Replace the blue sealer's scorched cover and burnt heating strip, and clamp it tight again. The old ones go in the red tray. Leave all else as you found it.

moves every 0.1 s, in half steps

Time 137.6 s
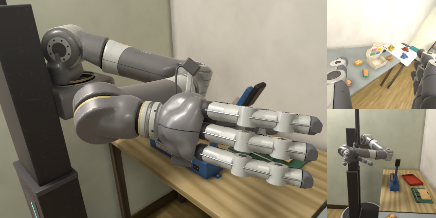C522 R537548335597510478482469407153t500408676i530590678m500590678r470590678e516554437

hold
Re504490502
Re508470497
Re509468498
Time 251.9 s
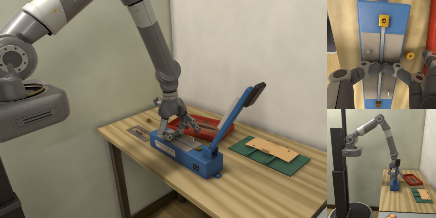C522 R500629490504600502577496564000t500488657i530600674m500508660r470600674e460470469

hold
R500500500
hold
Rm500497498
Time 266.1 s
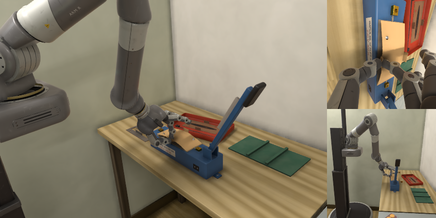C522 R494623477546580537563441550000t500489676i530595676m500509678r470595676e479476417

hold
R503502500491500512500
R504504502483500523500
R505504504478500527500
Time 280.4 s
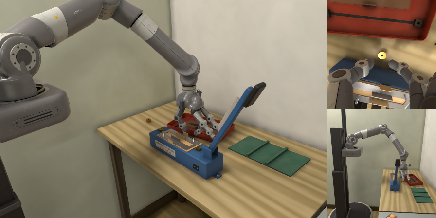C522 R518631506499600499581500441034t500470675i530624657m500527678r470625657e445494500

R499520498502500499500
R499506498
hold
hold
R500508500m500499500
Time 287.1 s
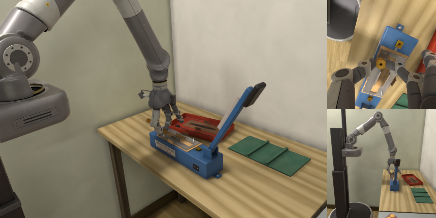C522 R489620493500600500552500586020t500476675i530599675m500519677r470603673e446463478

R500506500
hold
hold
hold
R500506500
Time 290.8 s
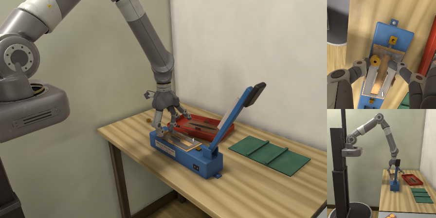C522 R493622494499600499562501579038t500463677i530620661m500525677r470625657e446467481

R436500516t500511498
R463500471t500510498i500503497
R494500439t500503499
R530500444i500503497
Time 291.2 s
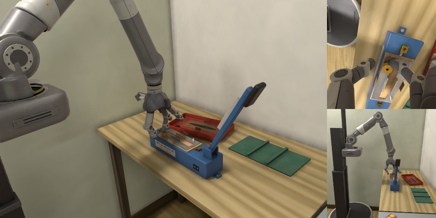C522 R485622491500600501561499579038t500474675i530618663m500534679r470625657e445463479

R556500465t500499500i500503497
R556504495i500503497m500488498
R541500531m500492499
R505500556i500505496m500498500
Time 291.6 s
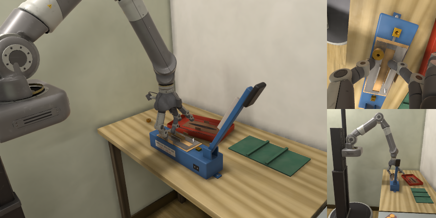C522 R495622490499600500562500579029t500473675i530615665m500525678r470625657e449467478

R471500557i500506495
R441500538
R436500516t500511498i500505496
R461502472t500510498i500505496
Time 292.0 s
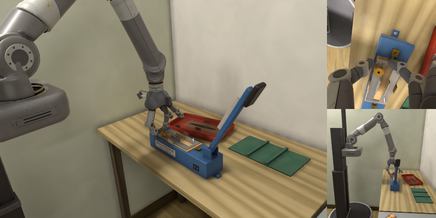C522 R484623497500600500562500579030t500471676i530619662m500525678r470625657e444465482

R492500440t500503500
R531500441i500504496e527496472
R558500464i500503497e528510484
R558502496t500499500m500488497
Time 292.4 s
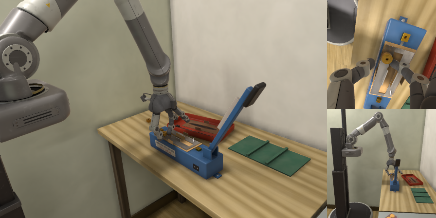C522 R492623487500600500562500579032t500473676i530624658m500528679r470625657e448464477

R543500533m500492498
R504500555m500498500
R468500557
R441500538m500501500
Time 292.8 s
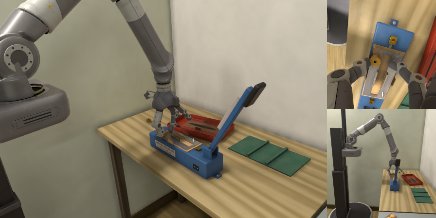C522 R493623494499600499562501579038t500463677i530625657m500525678r470625657e447467481

R436500516t500511498m500501500
R461502472t500510498
R492500440t500503499
R532498443
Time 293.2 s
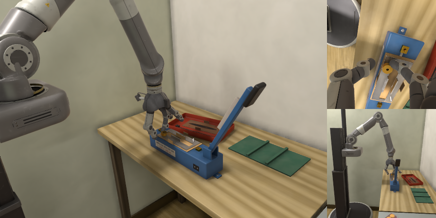C522 R485622491500600501561499579037t500473675i530625657m500534680r470625657e445464479

R558500464t500499500m500496499
R556504495m500488498
R541500534
R505498556m500498500
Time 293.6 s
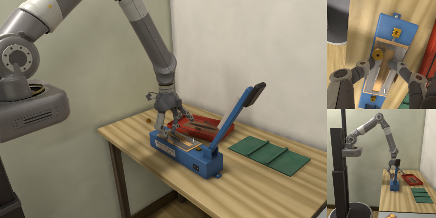C522 R495623492500600500562500579029t500472676i530625657m500525678r470625657e450467478

R470500556
R441500538m500501500
R436500521t500511498
R460502503t500510499
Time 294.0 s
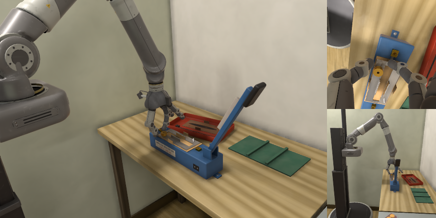C522 R484623498500600500562500579031t500471676i530625657m500525678r470625657e444465482

R488500494t500503500
hold
Rt500499500
R499500496t500499500
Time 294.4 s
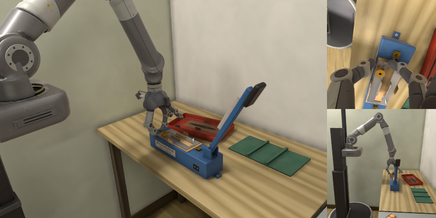C522 R484623497500600500562500579029t500473676i530625657m500525678r470625657e443465482

R501500469
R506502445
R530502447e528500474
R557502462
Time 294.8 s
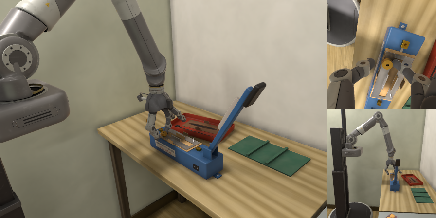C522 R488623489500600500561499579039t500473676i530625657m500534680r470625657e447464477

R558504494m500488498
R541502534m500492498
R505498556m500498500
R469500559
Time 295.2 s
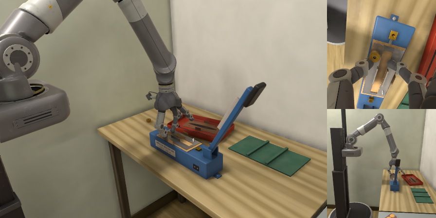C522 R494623494500600499562501579035t500466677i530625657m500524678r470625657e448468480

R443500538m500502501
R436500516t500511498
R456502475t500511497
R491500442t500504499m500501500
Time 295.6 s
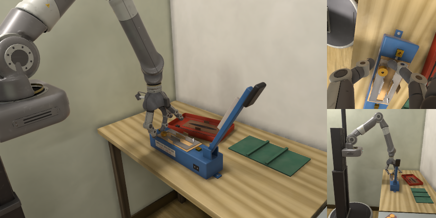C522 R484623493500600500562500579029t500473676i530625657m500525678r470625657e444465481

R531502441t500501500
R557502462t500499500
R558504494m500489498
R543500530t500499500
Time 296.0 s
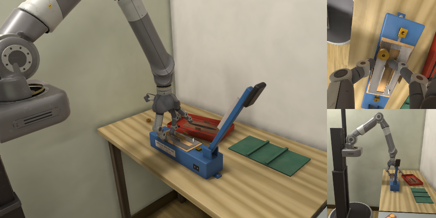C522 R494623489500600500562500579030t500473675i530625657m500526678r470625657e450466476

R505498556m500498500
R469500559
R443500538e462492526
R435500520t500511498m500502500
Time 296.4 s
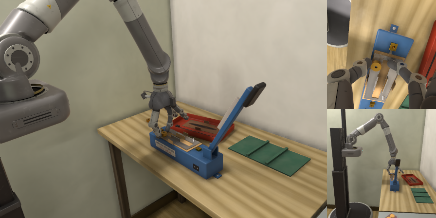C522 R488623497500600500562500579034t500468677i530625657m500524678r470625657e445467482

R478502487t500511498m500502500
R522504466500500500500t500504499m500501500
R531504471t500501500
Rt500499500m500501501
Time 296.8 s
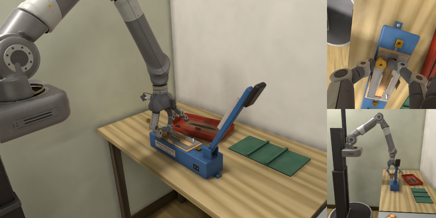C522 R490624493500600500562500579029t500474675i530625657m500525678r470625657e447466480

R500500500
Rm500496500
Rm500495500
Rm500495500
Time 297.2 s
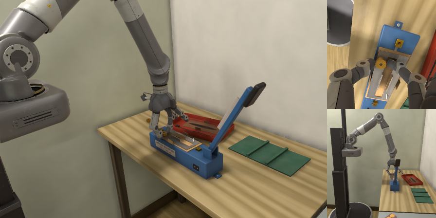C522 R490624493500600500562500579026t500473676i530625657m500522678r470625657e447466480

Rm500495500
Rm500495500
Rm500499499
Rt500506498i500498502m500490496r500498502
Rt500516495i500493506m500476489r500494505
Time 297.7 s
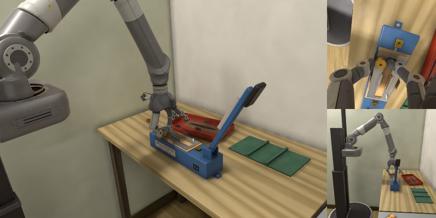C522 R490623493500600500562500579023t500473675i530625657m500520678r470625657e447466480

Rt500525490m500463480r500493506
Rt500526489i500492506m500460478r500492506
R499498498500504500500i500492506r500492506
R499498498500524500500i500492506r500492506
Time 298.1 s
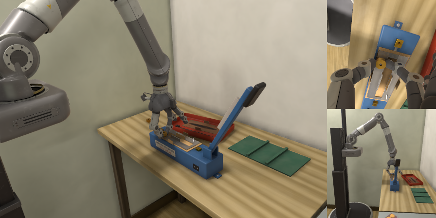C522 R490624493500600500562500578019t500476675i530616664m500518677r470616664e447466480

R499498498500544500500i500492505m500460478r500492505
R499498498500552500500i500492505r500492505
R499498498500552500500i500492505r500492505
R499498498500552500500i500492505r500492505
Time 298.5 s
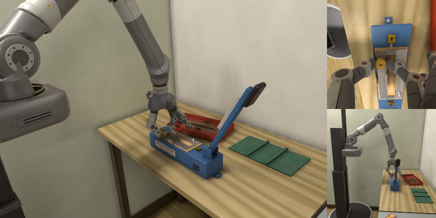C522 R490624492500600500586500551019t500476675i530606670m500518677r470606670e444467483

R500498500500550500500i500492505r500492505
R500498500500532500500
hold
hold
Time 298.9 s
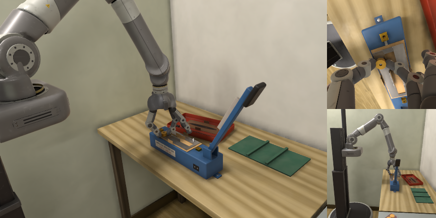C522 R490624493500600500595500530019t500476675i530599675m500518677r470599675e442468485

Rt500519493m500468485
Rt500507498m500489496
Rt500499500i500501500m500501500r500501500
Rt500498500m500502500
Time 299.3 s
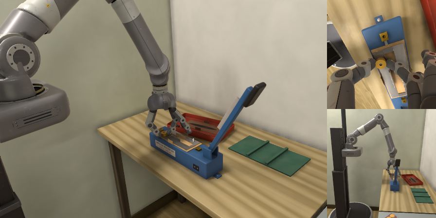C522 R490623492500600500596500530022t500475675i530599675m500520678r470600675e442468485

Rt500497500m500503500
hold
Rr500499500
hold
R500498500t500498500i500509494m500505500r500509494
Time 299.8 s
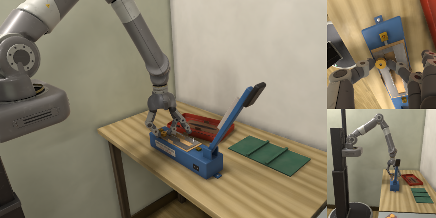C522 R490623492500600500596500529027t500472675i530599675m500522678r470599675e442468485

R499486498i500515490r500514491
R498472501m500505500r500516490
R496466511500498500500i500514490r500515489
R493466523500496500500i500512490r500513490
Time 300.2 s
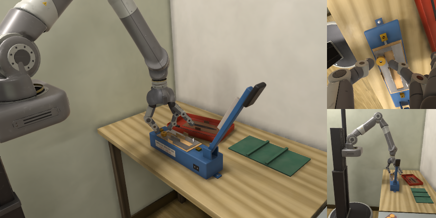C522 R489617494500600500595500530033t500471675i530616664m500527678r470617664e439465484

R486476551498492501500i500510492r500509492
R478488580498488501500r500506495e456510538
R473496596500486500500i500503497e453518544
R471498600500486500500e457520540
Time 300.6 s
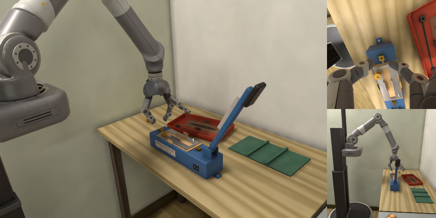C522 R485615509500600500593500537034t500471675i530624658m500528678r470625657e430465491

R471498600500486500500
R471498600500486500500i500501499
R472500602500486500500
R472500602502486499500
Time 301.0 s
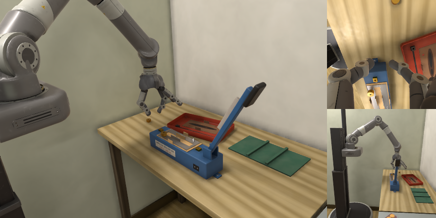C522 R478615534500600499588500548034t500471675i530625657m500528678r470625657e422471499

R472500602502486499500
R471502600500486500500
R471502600500486500500
R472504599503486500500
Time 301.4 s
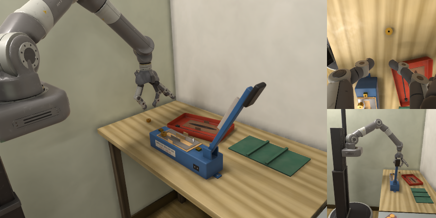C522 R472615554500600499583501556034t500471675i530625657m500528678r470625657e417480506

R475518589503488500500
R478536574502490499500
R486560548502492499500e498564527
R494576522e506562521
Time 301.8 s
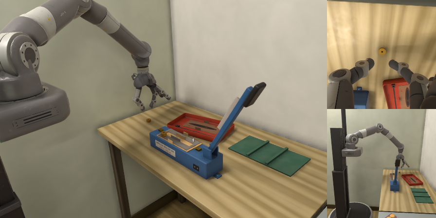C522 R467625570500600499578500563034t500471675i530625657m500528678r470625657e415493512

R500564503e510544513
R503542498e508526507
R502518499
hold
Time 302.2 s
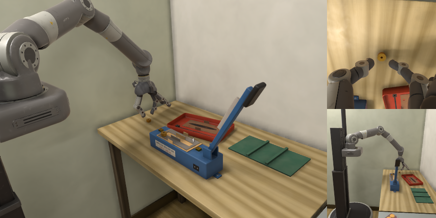C522 R467633571500600500578500563034t500471675i530625657m500528678r470625657e417500514

hold
hold
R500510500m500499500
R501520502t500502500i500498502m500495499r500499501
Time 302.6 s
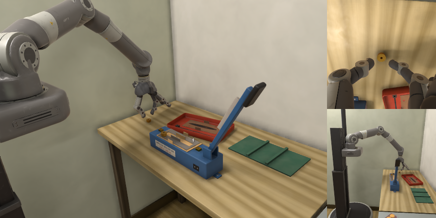C522 R467634571500600500578500563034t500471675i530625657m500527678r470625657e417500514

R503532500t500499500i500500501m500499500r500500499
R503538500t500500501r500500499
R502534499r500501499
R501522502
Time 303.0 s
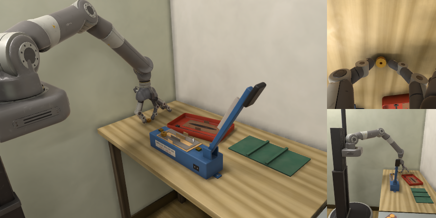C522 R467642571500600500578500563032t500471676i530625657m500526678r470625656e418506515

R501510502
R500504500
hold
Rt500506500m500496500
hold
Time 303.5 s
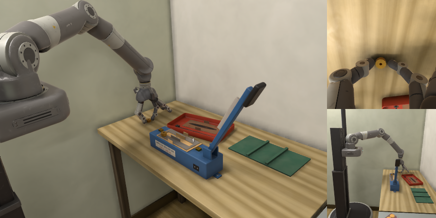C522 R467642571500600500578500563030t500472676i530624657m500525678r470625656e419507515

Rm500496500
Rt500506499m500496500
Rt500506499m500496500
Rm500496500
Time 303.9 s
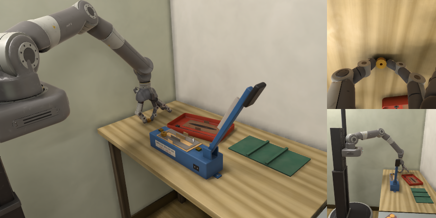C522 R467642571500600500578500563023t500475676i530624657m500521678r470625656e419507515

Rt500503499m500497499r500499501
Rt500506498i500496503m500490497r500495504
Rt500511496i500493506m500484493r500493506
Rt500512496i500493506m500483493r500493506
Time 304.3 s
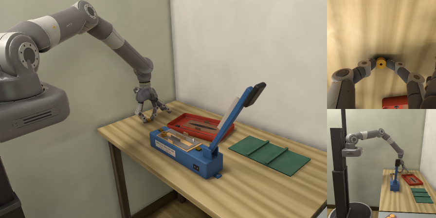C522 R467642571500600500578500563020t500476676i530620661m500519677r470620661e419507515

Rt500513496i500492506r500492506
Rt500512496i500492506r500492506
Ri500492506r500492506
Ri500492505m500484494r500492505
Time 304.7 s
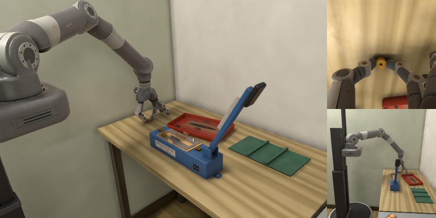C522 R467642571500600500578500563020t500476676i530611668m500519677r470612667e419507515

Ri500492505r500492505
R503496500i500493504r500492505
R503480500500498500500i500492504r500492505
R500452500500496500500
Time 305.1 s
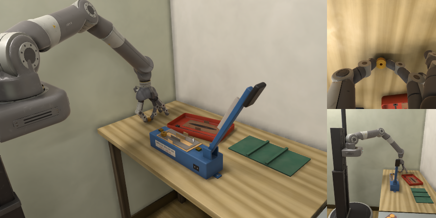C522 R468639571500600500577500563020t500477676i530602673m500519677r470602673e419506515

R500420500500496500500i500494503
R501404494500494500500i500494503
R508402487500494500500
R519422465500494500500
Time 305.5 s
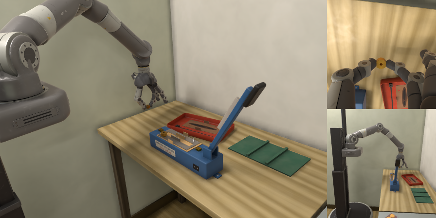C522 R468619569500600501574499567020t500477676i530596676m500519677r470600675e417491511

R534452436498492501500
R546478415498492501500e524456472
R551492408498490501500
R551498406498490501500
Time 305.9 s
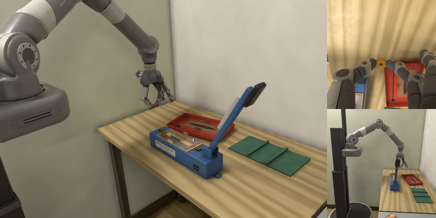C522 R479615551500600500570500572020t500477676i530595676m500519677r470599675e422480504

R553500404500492500500
R555500403499492498500
R550500404497492500500
R550498404498492501500
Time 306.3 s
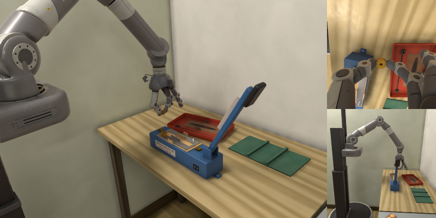C522 R490615529500600500565500576020t500477676i530595676m500519677r470599675e432473496

R553498404500492500500
R553500404500492500500
R551500406498492501500e544488459
R553498404498492501500e544490459
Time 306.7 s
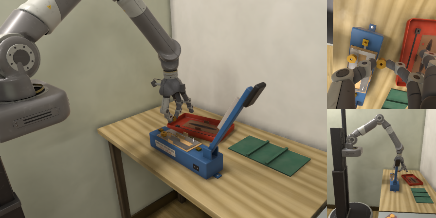C522 R502615508500600500560500580020t500477676i530595676m500519677r470599675e443469486

R553500404500492500500e545492456
R552500403500492500500
R551500406499492498500
R549500412499492498500
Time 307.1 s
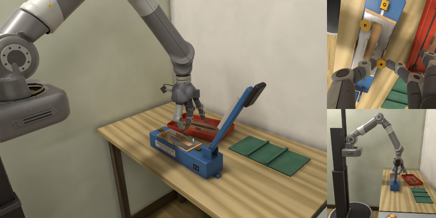C522 R514615487500600500554500584020t500477676i530595676m500519677r470599675e453468475

R542504423500494500500
R529512445500496500500
R513522475
R502520496
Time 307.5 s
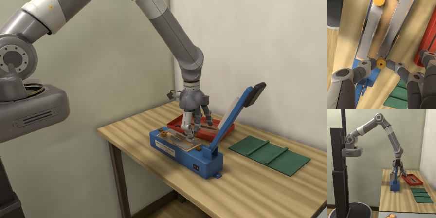C522 R519618478500600500552500585020t500477676i530595676m500519677r470599675e460469468

hold
hold
hold
R500500500
R500500500500498500500
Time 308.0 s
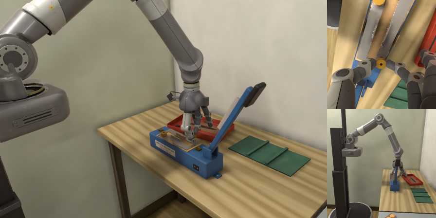C522 R519619478500600500552500585020t500477676i530595676m500519677r470599675e460470469

R500502500
R500502500
R500504500
R500504500
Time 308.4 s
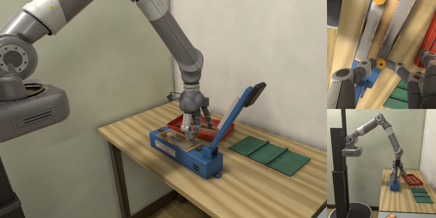C522 R519619478500600500551500586020t500477676i530595676m500519677r470599675e461471469

R500506500
R500506500
hold
hold
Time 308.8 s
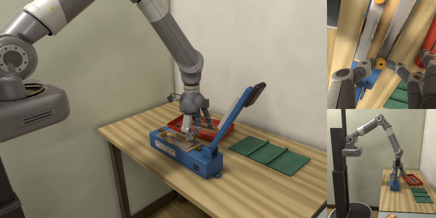C522 R519621478500600500551500586020t500477676i530595676m500519677r470599675e461471469

hold
R500506500
R500512500500508500500
R500510500500544500500
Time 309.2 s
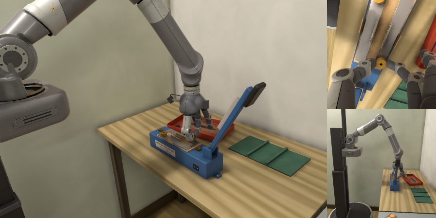C522 R519622478500600500554500584020t500477676i530595676m500519677r470599675e462472469

R500504500500574500500t500509497m500488495
R500504500500554500500t500503499m500496499
R502504499500520500500t500499500m500501500
Rt500498500m500502500
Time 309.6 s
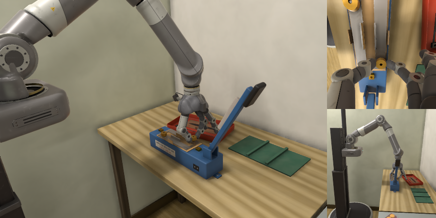C522 R519622478500600500580500560021t500476676i530595676m500520677r470599675e460474473

R500502500t500497500m500503500
hold
R500500500500496500500
R500500500500484500500i500504498m500502500r500503498
